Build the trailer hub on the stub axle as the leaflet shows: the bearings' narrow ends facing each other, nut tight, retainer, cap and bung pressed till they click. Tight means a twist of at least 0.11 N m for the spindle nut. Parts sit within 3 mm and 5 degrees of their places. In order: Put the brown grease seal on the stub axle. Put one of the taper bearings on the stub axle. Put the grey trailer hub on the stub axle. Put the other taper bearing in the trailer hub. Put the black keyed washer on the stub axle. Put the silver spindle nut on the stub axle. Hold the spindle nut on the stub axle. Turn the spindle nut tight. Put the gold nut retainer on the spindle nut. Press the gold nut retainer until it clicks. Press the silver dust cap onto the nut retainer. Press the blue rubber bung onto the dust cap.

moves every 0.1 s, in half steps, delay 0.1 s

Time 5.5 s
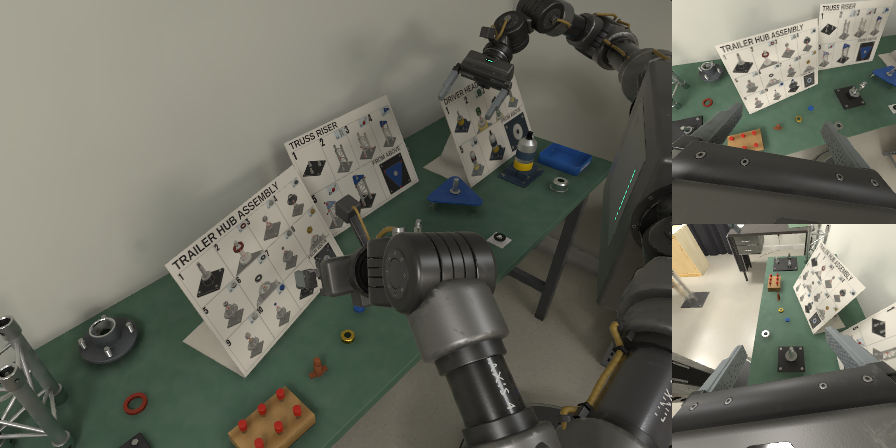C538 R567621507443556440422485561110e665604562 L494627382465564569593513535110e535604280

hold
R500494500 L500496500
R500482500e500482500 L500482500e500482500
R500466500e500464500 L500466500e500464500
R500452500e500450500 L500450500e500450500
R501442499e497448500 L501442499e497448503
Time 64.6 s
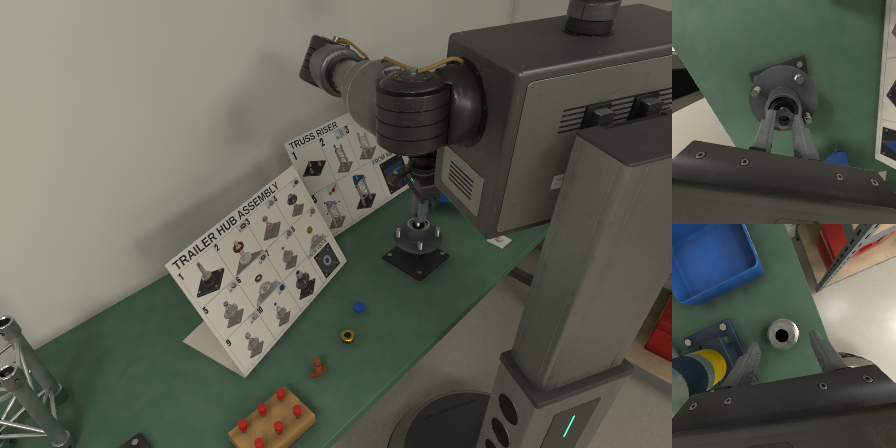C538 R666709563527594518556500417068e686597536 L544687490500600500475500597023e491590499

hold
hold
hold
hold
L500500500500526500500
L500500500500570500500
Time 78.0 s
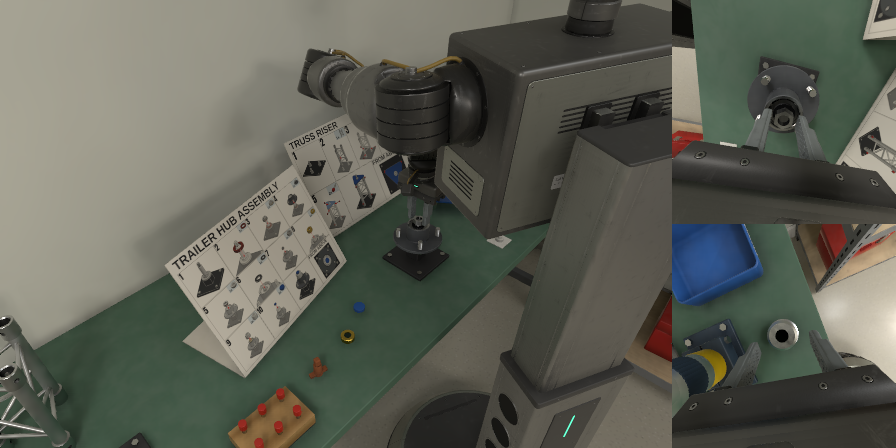C538 R666709563527594518556500417068e686597536 L544689490500600500430500571034e489595497

L500500500
hold
L499500501500524500490
L499500501500570500500
L500500500500606500500e507482507
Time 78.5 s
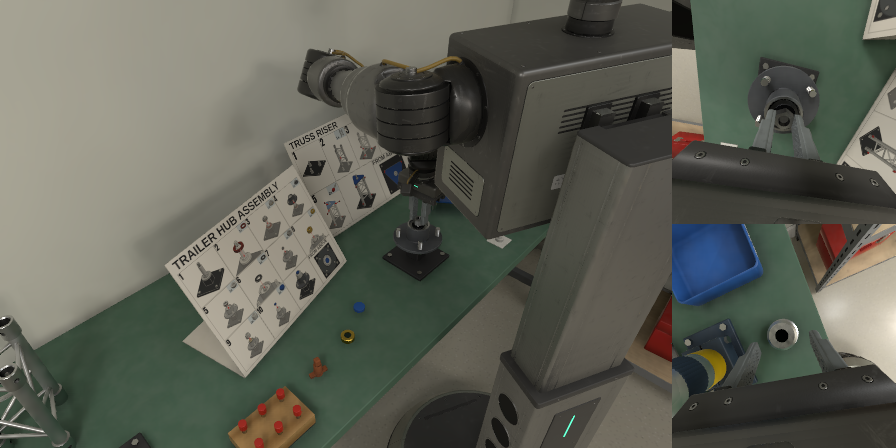C538 R666709563527594518556500417068e686597536 L544689490500600500433500574023e489595497

L500500500500620500500
L500500500500620500500
L500500500500624500500
L500500500500622500500
L500500500500622500500e509484505
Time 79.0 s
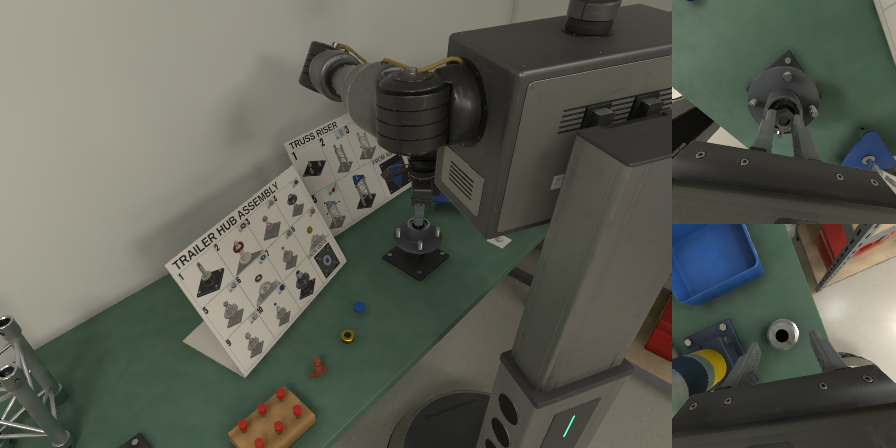C538 R666709563527594518556500417068e686598536 L544689490500600500524500597023e491592498

L500500500500622500500
L500500500500622500500
L499500499500622500500
L499500499500622500500e509482505
L499500499500622500500
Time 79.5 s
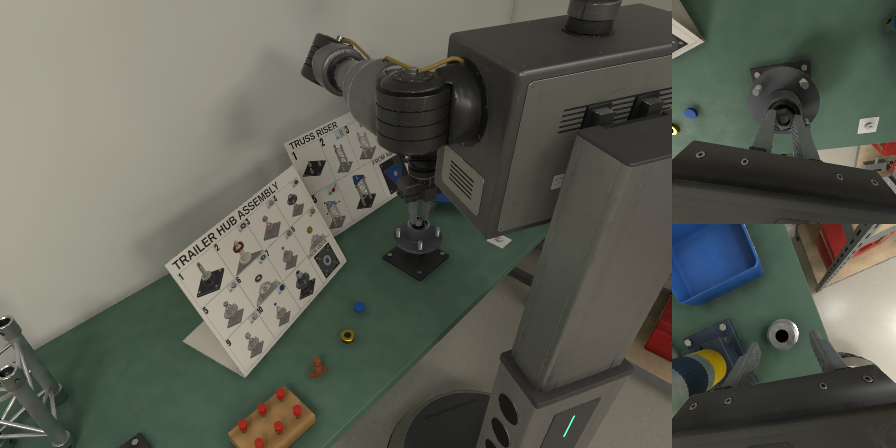C538 R666709563527594518556500417068e686597536 L544689490500600500596500529023e492589500

L499500499500622500500
L499500499500622500500
L499500499500624500500e511482505
L499500499500622500500
L499500499499620501500
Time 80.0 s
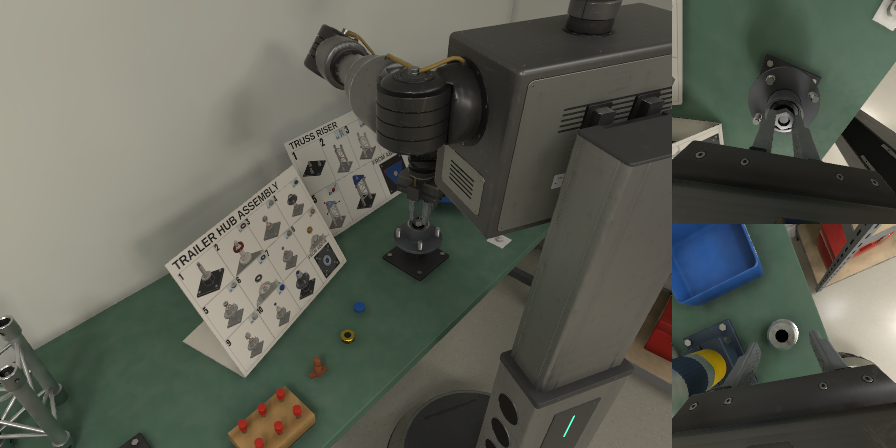C538 R666709563527594518556500417068e686597536 L544689490500600500573500431023e495585501

L497500500499622501500
L497500500500622500500
L497500500500622500500e496504499
L497500500500622500500
L497500500500622500500
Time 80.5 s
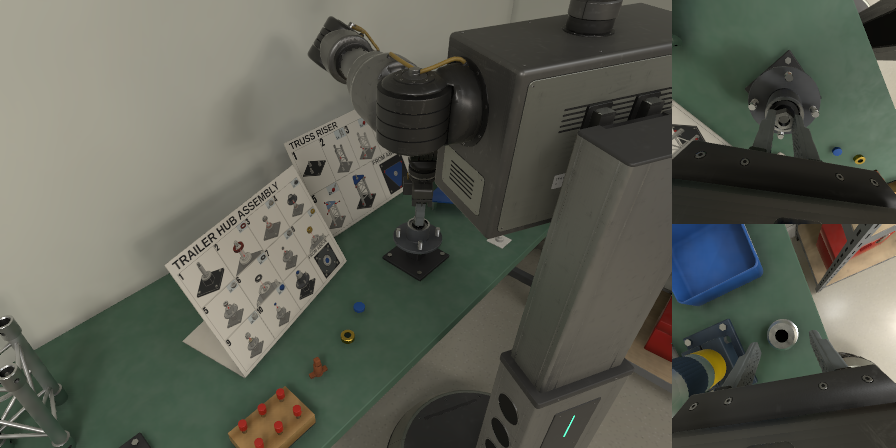C538 R666709563527594518556500417068e686597536 L544689490500600500478500403023e496583502

L497500500500622500500
L497500500500610500500
L497500500500590500500
L499500501500562500511
Le509490503
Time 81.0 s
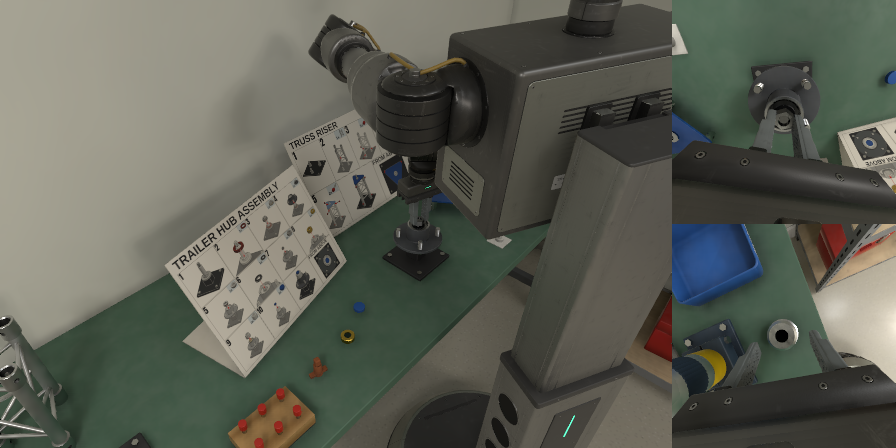C538 R666709563527594518556500417068e686598536 L544689490500600500408500462023e497582502

L499500501500508500500
hold
L500498500500476500500
L500498500500432500500
L499500499500394500500
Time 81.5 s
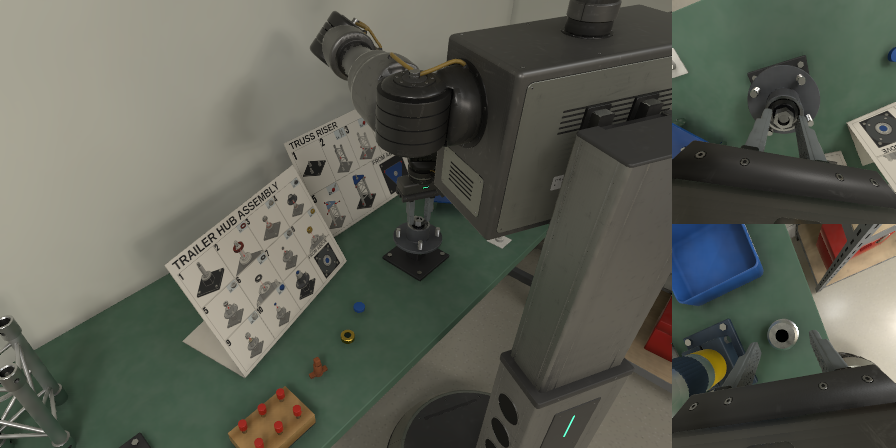C538 R666709563527594518556500417068e686598536 L544689490500600500405500470034e498580502

L499502499500378500500
L500500500500378500500
L500500500500378500500e496512496
L501500499500378500500
L500500500499378501500
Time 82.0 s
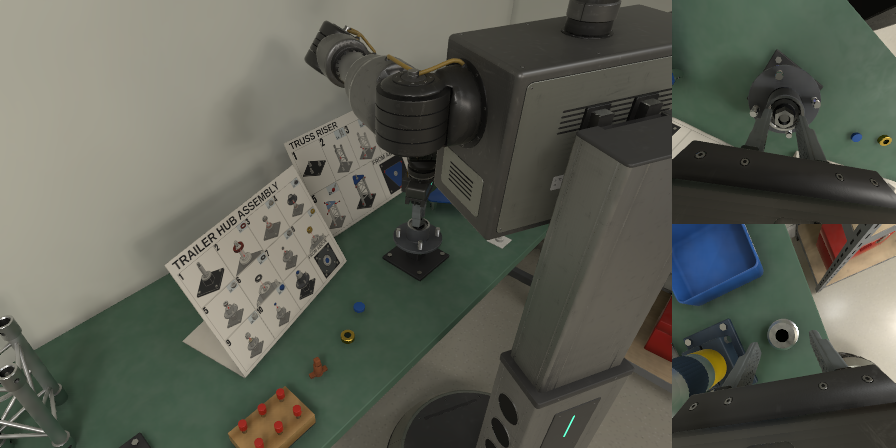C538 R666709563527594518556500417068e686598536 L544689490500600500471500404034e495584501

L500500500500378500500
L500500500501378501500
L499500499501378501500e494512497
L500500500500380500500
L500500500500378500500
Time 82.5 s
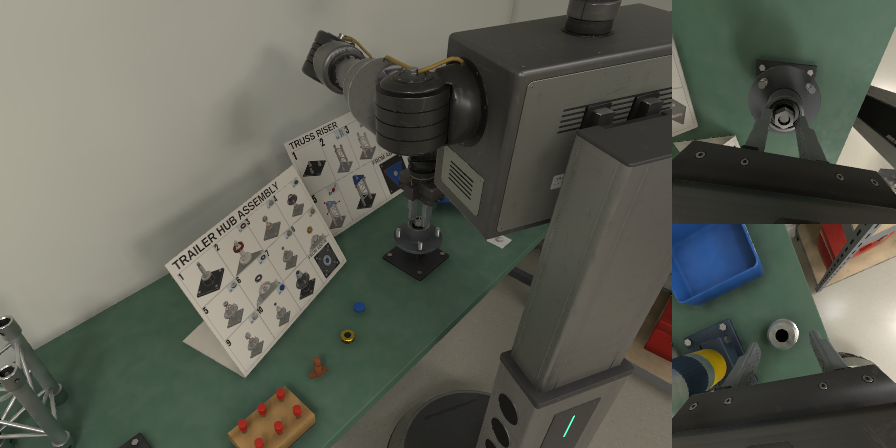C538 R666709563527594518556500417068e686597536 L544689490500600500568500426034e493588500

L500500500500378500500
L500500500501376501500e497514497
L500500500500378500500
L501500499500378500500
L500500500500380500500e496512496
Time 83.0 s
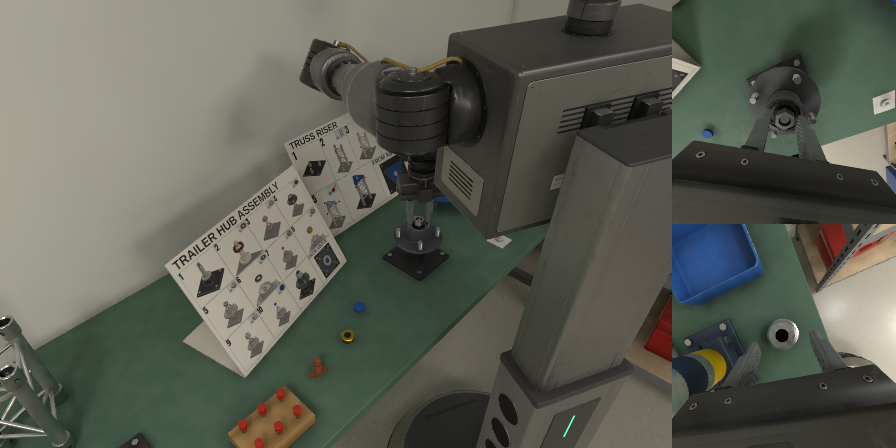C538 R666709563527594518556500417068e686598536 L544689490500600500598500522034e491592499

L500500500499378501500
L500500500500376500500
L499500499500378500500
L499500499500378500500e503498500
L500500500499378501500e510484507
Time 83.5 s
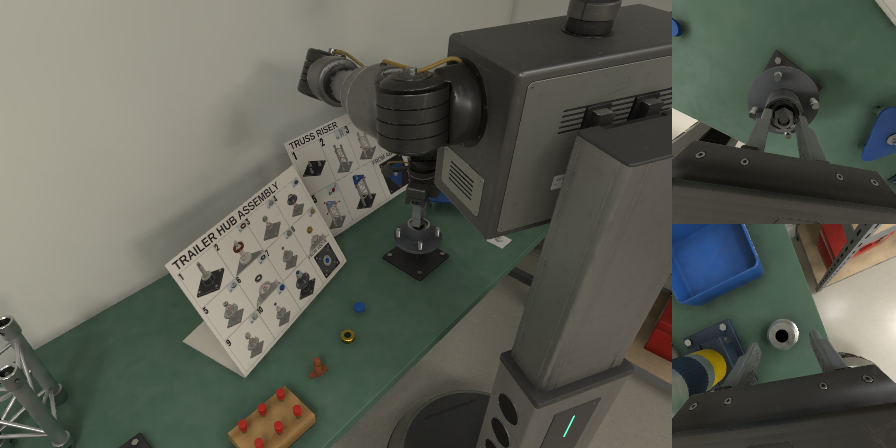C538 R666709563527594518556500417068e686598536 L544689490500600500530500595034e489596497

L501500501499378501500
L501500499500390500500
L499500499500410500500e497506497
L499500499500438500500
L500500500500470500500
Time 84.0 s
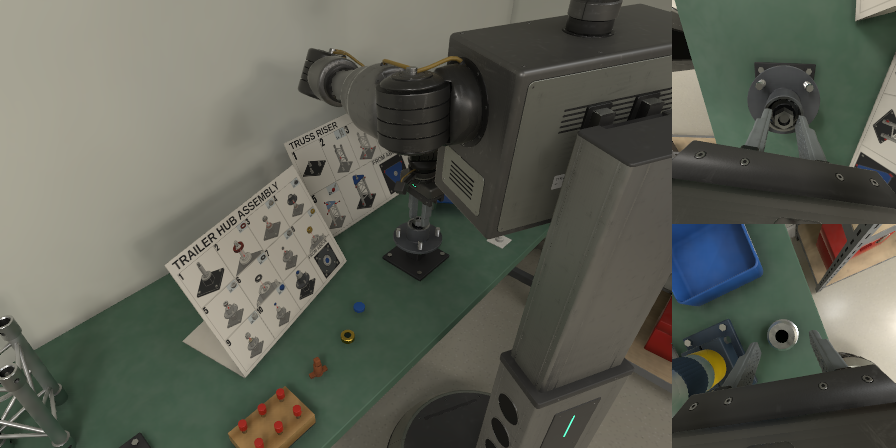C538 R666709563527594518556500417068e686598536 L544690490500600500440500580034e489595497

hold
L500498500
hold
L499500499500500500488
hold
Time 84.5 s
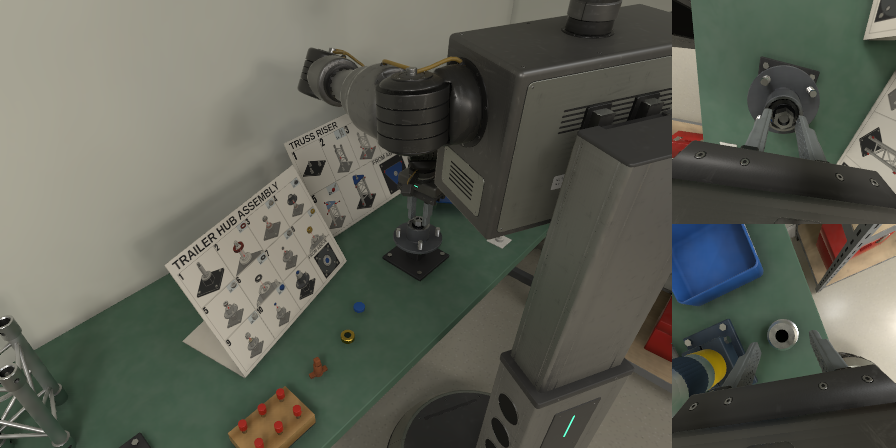C538 R666709563527594518556500417068e686598536 L544689490500600500430500571034e489595497

L500500500
hold
L499500501501508501490
L499500501500546500490
L499500501500590500490
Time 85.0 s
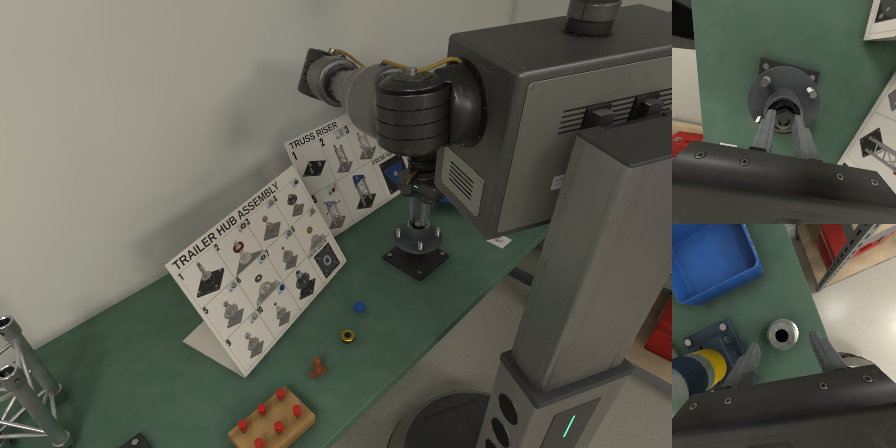C538 R666709563527594518556500417068e686598536 L544689490500600500431500572024e489595497

L500500500500616500500
L500500500500620500500e510482507
L500500500500622500500
L500500500500622500500
L500500500500624500500
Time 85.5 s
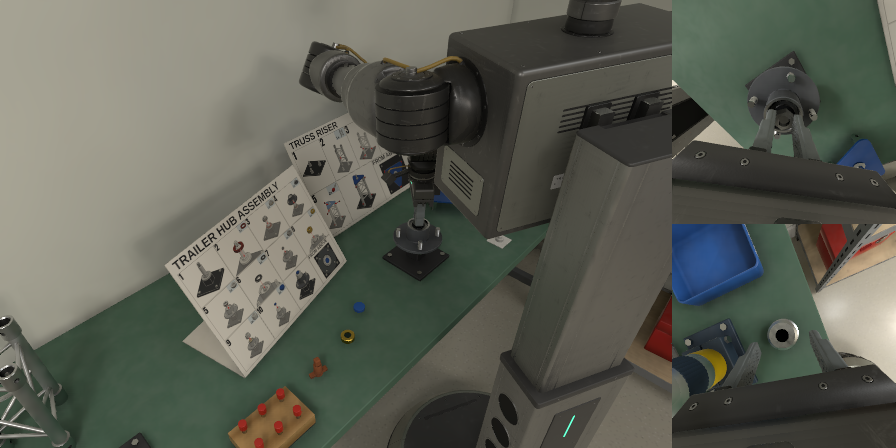C538 R666709563527594518556500417068e686597536 L544690490500600500513500599023e491592499

L500500500500622500500e509486505
L501500499499622499500
L500500497499622499500e509482505
L500500497499624499500
L500500497500622500500
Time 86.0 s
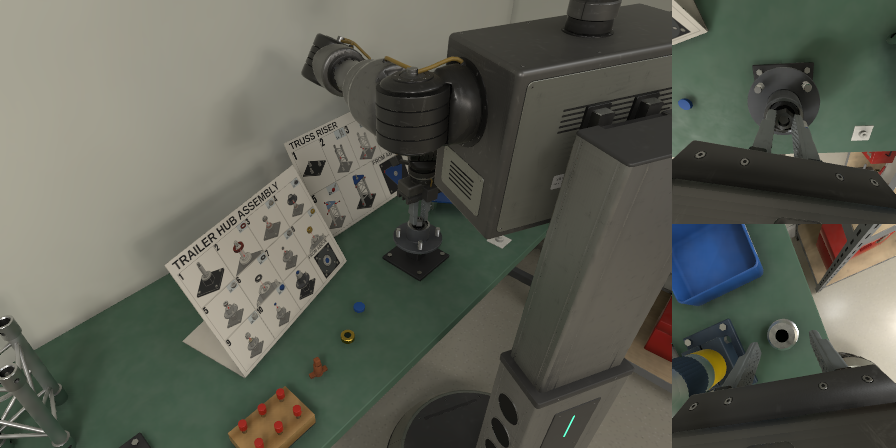C538 R666709563527594518556500417068e686598536 L544690490500600500592500539023e493589500

L499500499500622500500
L499500499499622499500e510482504
L499500499499622499500
L497500497500622500500
L497500497500624500500
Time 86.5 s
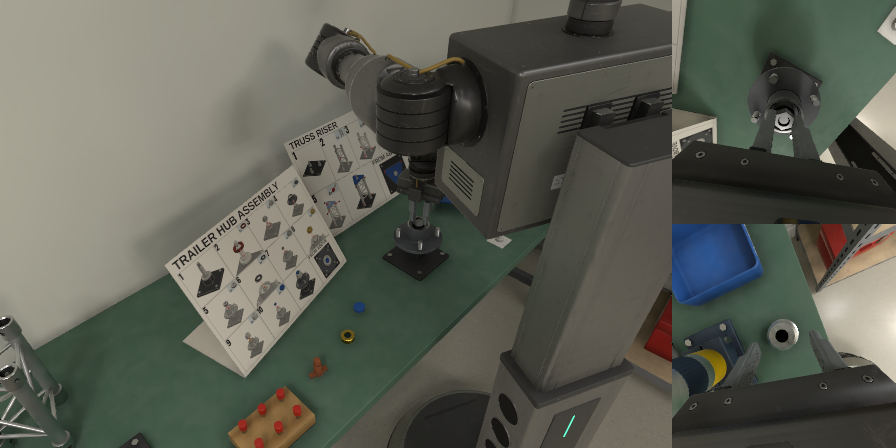C538 R666709563527594518556500417068e686597536 L544690490500600500580500440023e495585501

L496500499499622501500
L496500499499622501500e503500500
L496500499500622500500
L497500500500624500500
L497500500499622501500
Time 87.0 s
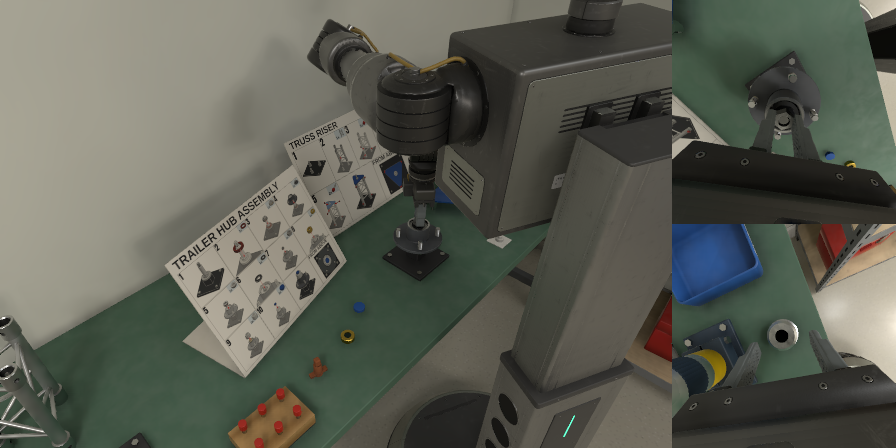C538 R666709563527594518556500417068e686597536 L544690490500600500488500401023e496584501

L497500500499620501500
L496500502500618500500
L496500502500602500500
L496500502499578501511
L497500503499544501500
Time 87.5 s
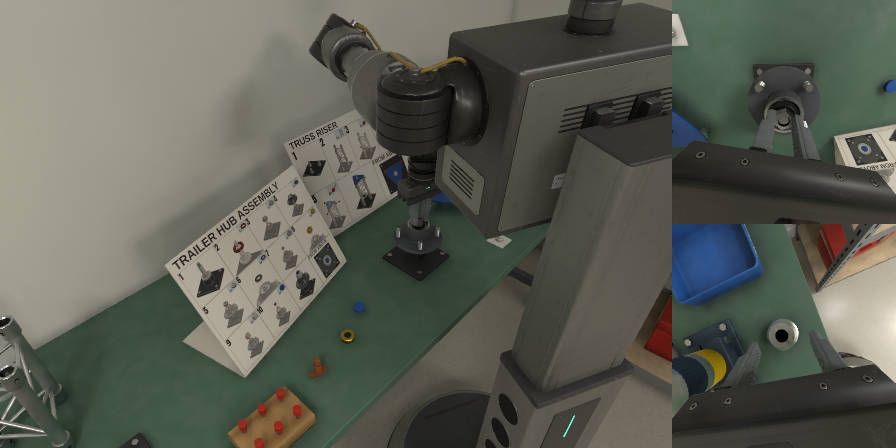C538 R666709563527594518556500417068e686597536 L544690490500600500410500456023e498581502

L499500501
hold
L501498499501492501500
L501498499501454501500
L500500500500410500500e491508497
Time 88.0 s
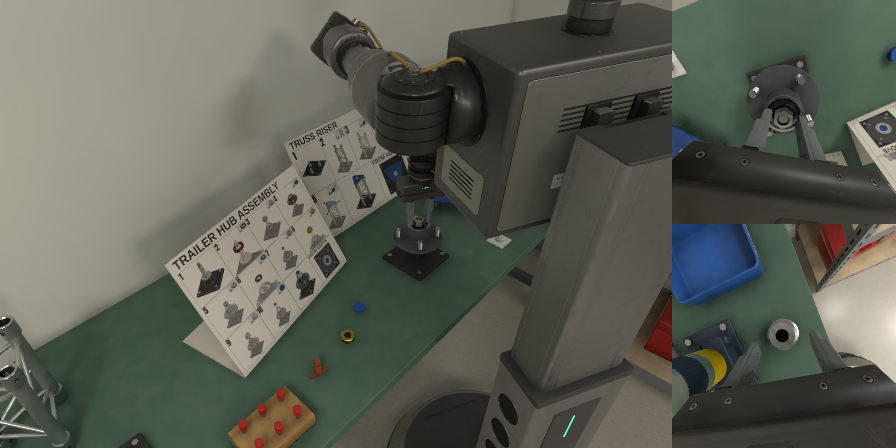C538 R666709563527594518556500417068e686597536 L544690490500600499404499473034e499580502

L500502500501384499500
L497500500500378500500
L499500499500378500500
L500500500500378500500
L501500499501378501500e494516497
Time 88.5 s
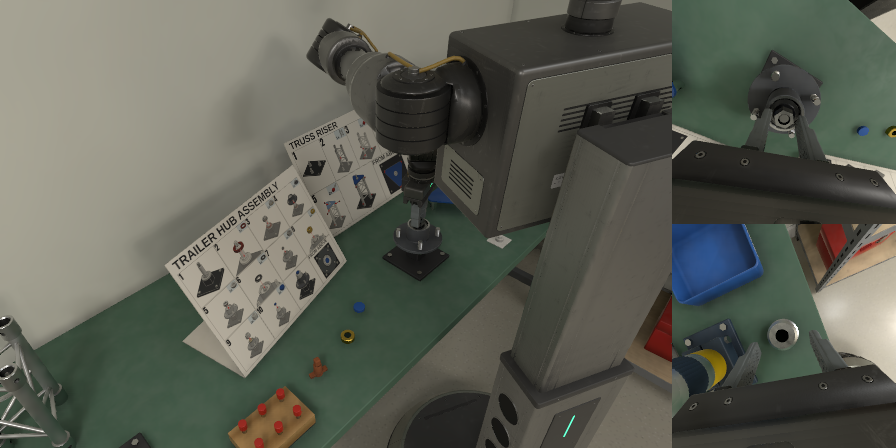C538 R666709563527594518556500417068e686597536 L544690490500600499461499408034e496584501

L500500500501378501500
L500500500500378500500
L500500500500378500500e493512496
L499500499500376500500
L500500500501378501500
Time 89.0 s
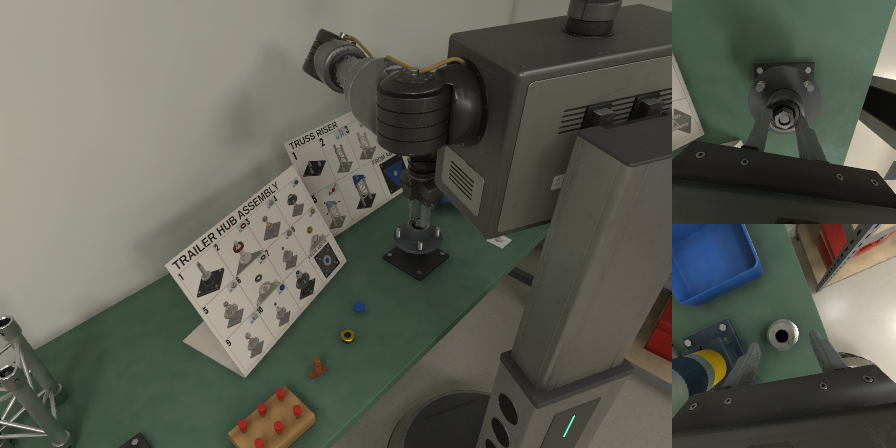C538 R666709563527594518556500417068e686598536 L544690490500600499560499420034e493588500

L500500500501378501500
L500500500500378500500e493510496
L500500500500380500500
L500500500500378500500
L500500500500378500500
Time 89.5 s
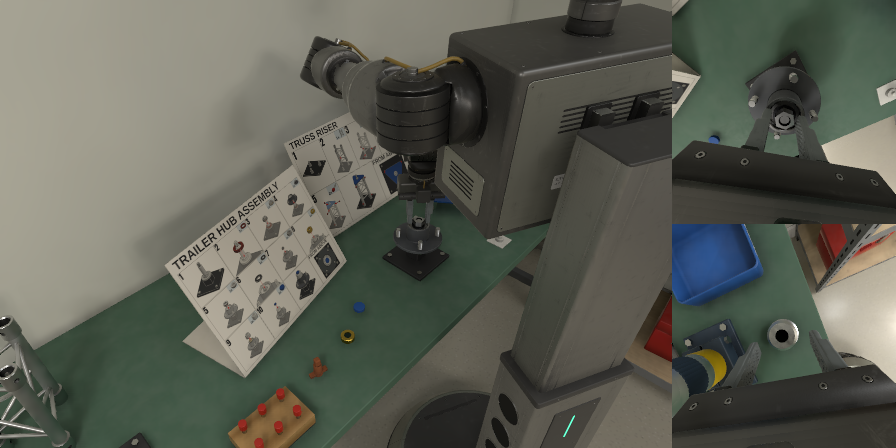C538 R666709563527594518556500417068e686597536 L544690490500600500599500511034e491591499

L499500499500376500500
L499500499500376500500e496510496
L501500499500378500500
L500500500499378501500
L500500500499378501500e500510497
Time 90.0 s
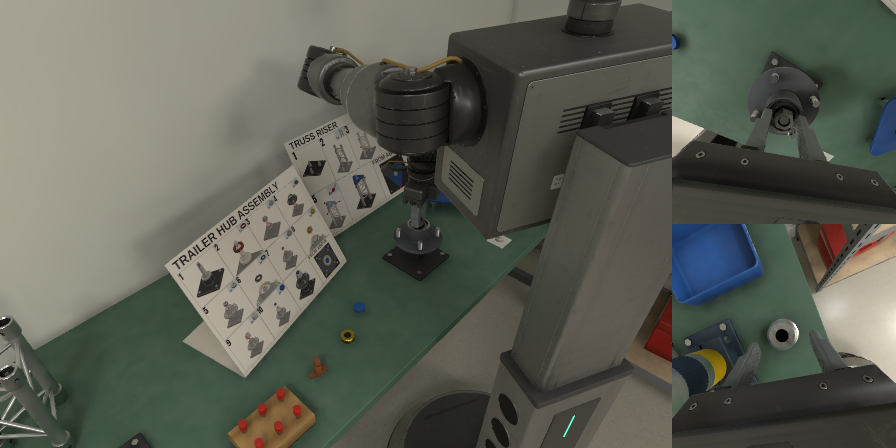C538 R666709563527594518556500417068e686597536 L544690490500600500540500592034e490594498

L500500500500378500500e507490504
L500500500501382501500
L500498500500400500500
L501498499500422500500
L499500499500454500500
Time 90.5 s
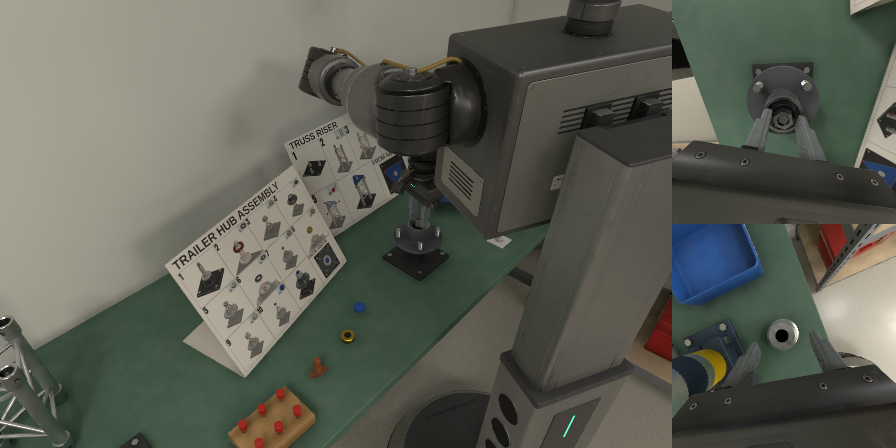C538 R666709563527594518556500417068e686598536 L544690490500600500445500584034e490595498

hold
hold
hold
L500500500500500500488
hold
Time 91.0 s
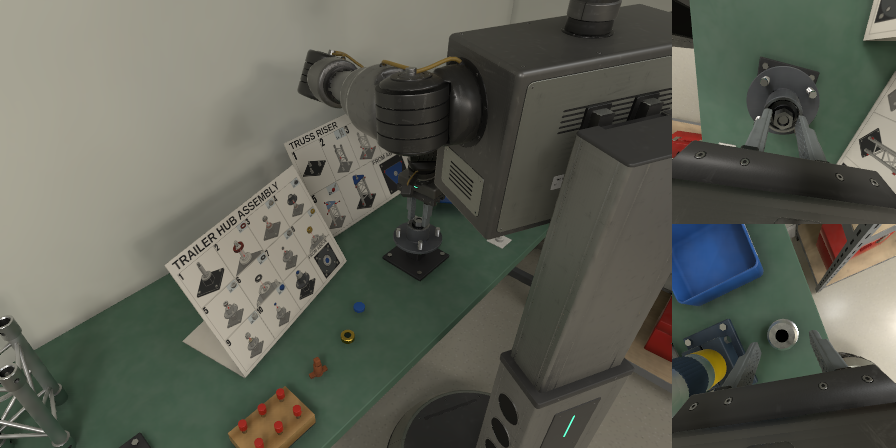C538 R666709563527594518556500417068e686598536 L544690490500600500429500571034e489596497

L500500500
hold
L500500500500508500490
L500500500500546500500e504488504
L500500500500590500500
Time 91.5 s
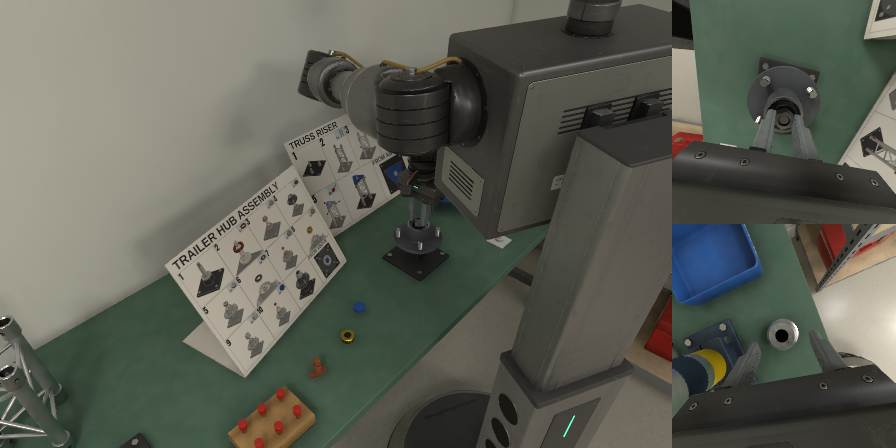C538 R666709563527594518556500417068e686598536 L544690490500600500433500574023e489596497

L500500500500616500500
L500500500500620500500
L500500500500622500500e507482507
L500500500500622500500
L500500500500622500500
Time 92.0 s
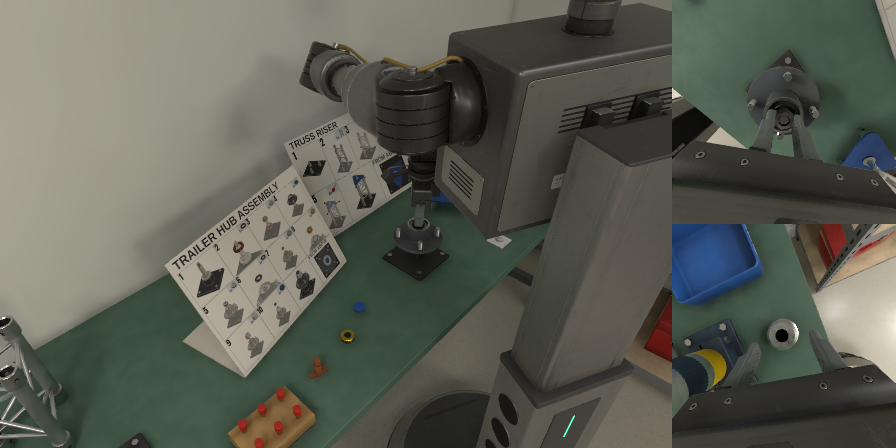C538 R666709563527594518556500417068e686597536 L544690490500600500523500597023e491593498

L500500500500622500500
L500500500500622500500e510482507
L499500499500622500500
L499500499500624500500
L499500499500624500500e510486504
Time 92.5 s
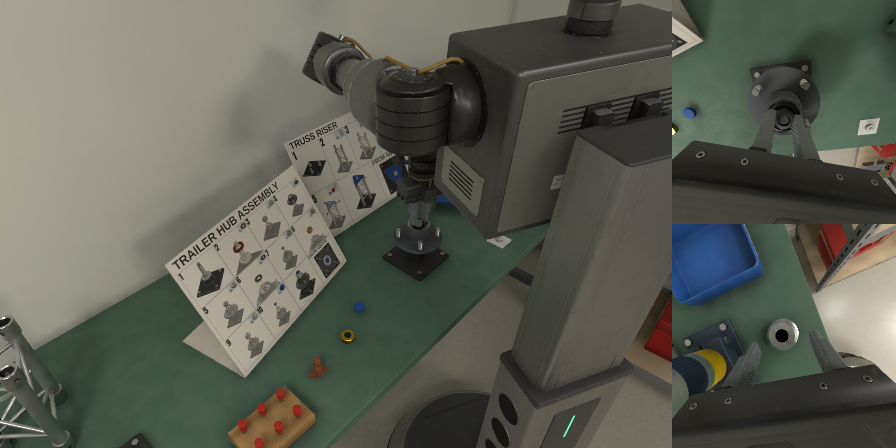C538 R666709563527594518556500417068e686598536 L544690490500600500596500530023e493589500

L499500499500624500500
L499500499500622500500
L499500499499622501500e510482507
L499500499499622501500
L499500499500622500500
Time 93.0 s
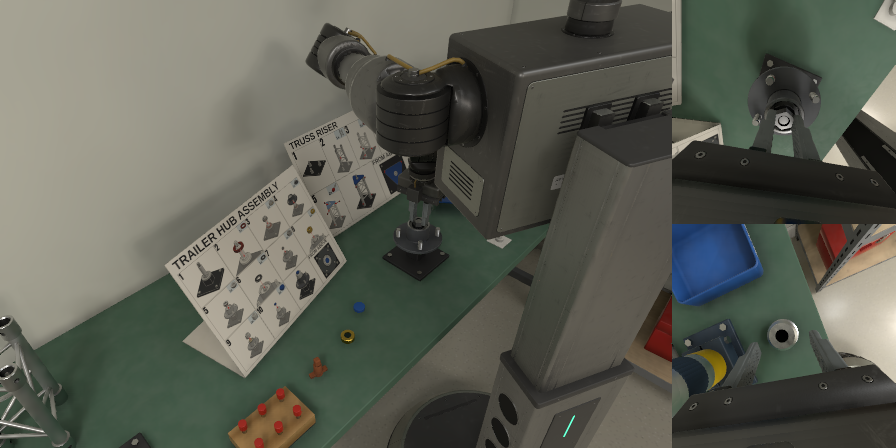C538 R666709563527594518556500417068e686598536 L544690490500600500573500432023e495585501

L499500499500622500500e494500500
L497500500500622500500
L497500500499620501500
L497500500499614501500
L497500500500604500500e501500499
